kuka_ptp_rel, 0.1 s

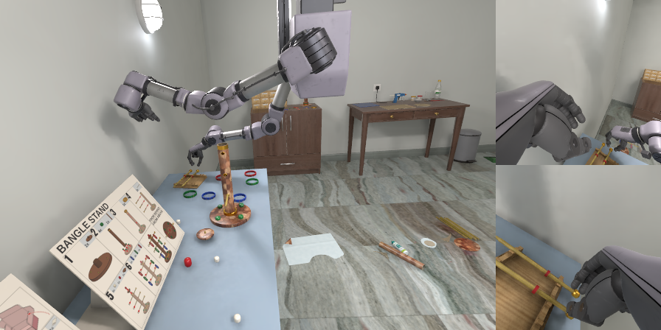R joints 15 10 69 1 -38 13, 592 -387 841, 16 -4 -99, 97 -20 17, 19, tips 14 30 124, 22 64 126, 5 64 125, -11 40 66, -27 37 59. L joints 60 -15 50 51 -85 -14, 656 -84 1174, -37 -59 -72, -70 68 -20, 23, tips 15 -28 125, 22 -66 125, 5 -66 126, -11 -40 66, -27 -38 60. Torso joints 564. Base. Camera 205 1070 1380, 6 -93 -36, -100 -3 -7

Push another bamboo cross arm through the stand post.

R: PTP_REL {A1 0.19, A2 0.08, A3 -0.16, A4 0.09, A5 0.03, A6 -0.08}
R: GRIP(19.7)
L: PTP_REL {A1 0.28, A2 -0.02, A3 -0.47, A4 0.07, A5 0.21, A6 -0.15}
L: GRIP(23.1)
SET_base({forward -0.7, left 0.4, turn_left 0.00})
